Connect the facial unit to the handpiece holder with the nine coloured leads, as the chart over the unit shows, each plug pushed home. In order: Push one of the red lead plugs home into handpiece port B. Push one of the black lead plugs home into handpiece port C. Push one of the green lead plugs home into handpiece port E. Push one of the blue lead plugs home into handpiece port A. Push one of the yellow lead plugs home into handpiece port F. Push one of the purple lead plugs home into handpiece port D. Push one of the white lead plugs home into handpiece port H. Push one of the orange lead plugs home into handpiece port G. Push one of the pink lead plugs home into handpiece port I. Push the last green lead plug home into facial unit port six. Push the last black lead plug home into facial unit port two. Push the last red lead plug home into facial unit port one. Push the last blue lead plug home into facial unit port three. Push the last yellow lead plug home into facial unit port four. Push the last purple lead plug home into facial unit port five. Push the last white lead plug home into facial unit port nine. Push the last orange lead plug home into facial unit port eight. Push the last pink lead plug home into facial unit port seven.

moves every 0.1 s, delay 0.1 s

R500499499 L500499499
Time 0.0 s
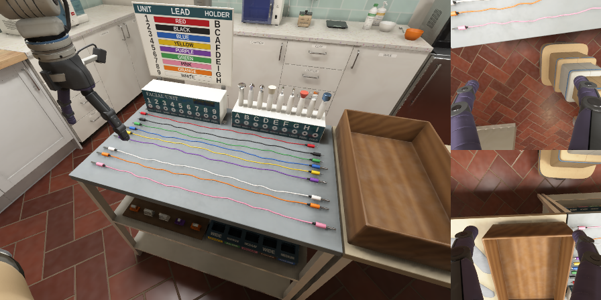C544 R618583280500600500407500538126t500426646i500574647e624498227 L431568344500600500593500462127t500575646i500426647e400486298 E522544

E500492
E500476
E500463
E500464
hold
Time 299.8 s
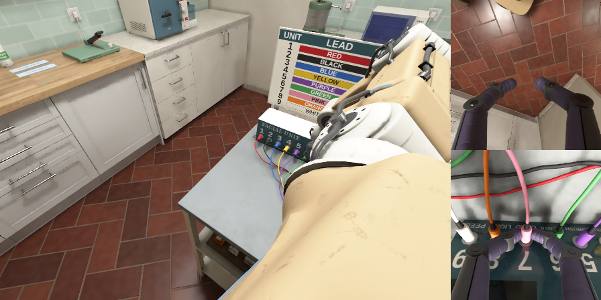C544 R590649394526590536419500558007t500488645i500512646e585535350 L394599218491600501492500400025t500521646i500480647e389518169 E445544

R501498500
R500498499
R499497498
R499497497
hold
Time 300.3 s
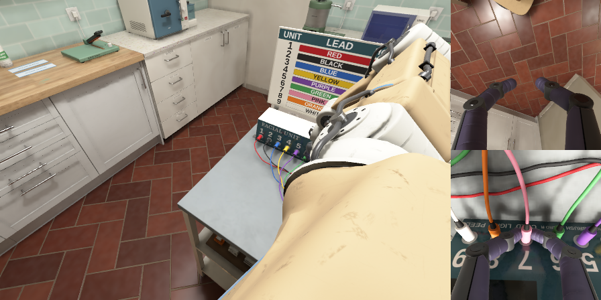C544 R589649393527589537419500559007t500488645i500512646e584535349 L394599218491600500492500400025t500521646i500480647e389518168 E445544

hold
R500498498t500511495i500483492
R500498499t500499500i500499500
Rt500498500i500502500
Rt500496500i500504500
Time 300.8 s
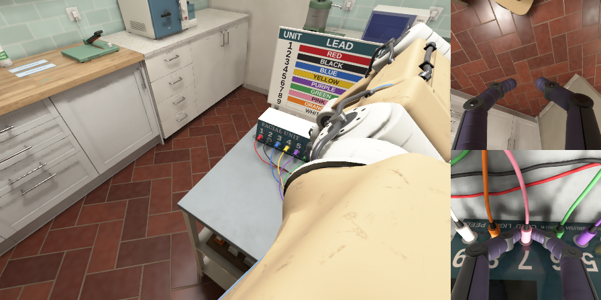C544 R589649393527589537419500559011t500486645i500514647e584535349 L394599218491600500492500400025t500521646i500480647e389518168 E445544

hold
Rt500499500
R500496498t500497500i500504500
R499486497t500496500e507493494
R497474495i500503500
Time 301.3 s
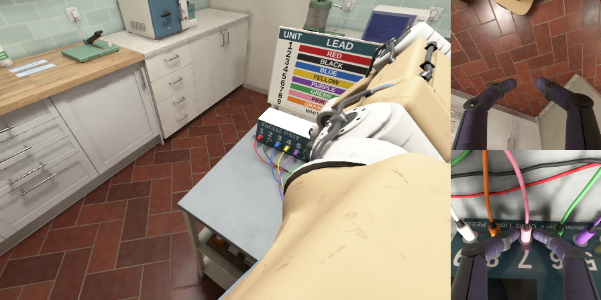C544 R589647393527589537419500559020t500482645i500519646e586534348 L394599218491600500492500400025t500521646i500480647e389518168 E445544

R493464488
R489459482
R486457478
R483459475t500499501
R481463472
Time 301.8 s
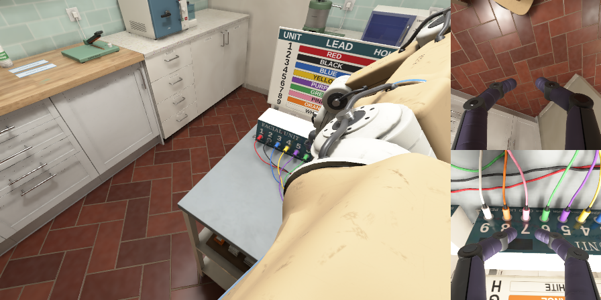C544 R582627384527589537419500559024t500479646i500520646e592521338 L394599218491600500492500400025t500521646i500480647e389518169 E445544

R481466471
R484473475
R488481482
R494490490
hold
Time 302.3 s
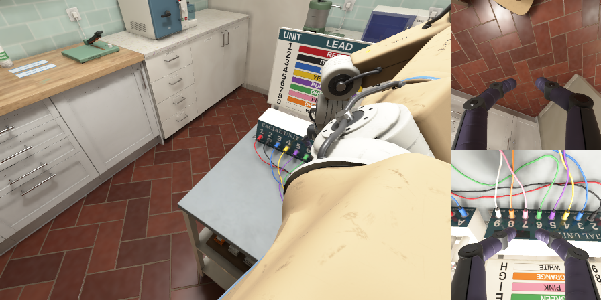C544 R575614373527589537419500559025t500479646i500520646e593515335 L394599218491600500492500400025t500521646i500480647e389518169 E445544

hold
hold
hold
R500498498
hold
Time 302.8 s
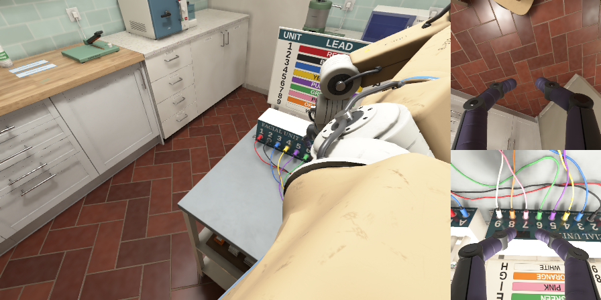C544 R574614373527589537419500559025t500479646i500520646e593515335 L394599218491600500492500400025t500521646i500480647e389518169 E445544

hold
hold
hold
hold
hold
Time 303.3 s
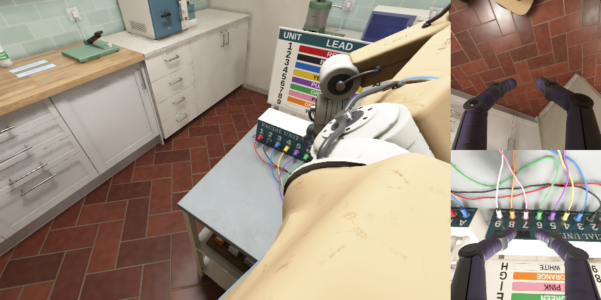C544 R574614373527589537419500559025t500479646i500520646e593515335 L394599218491600500492500400025t500521646i500480647e389518169 E445544

done
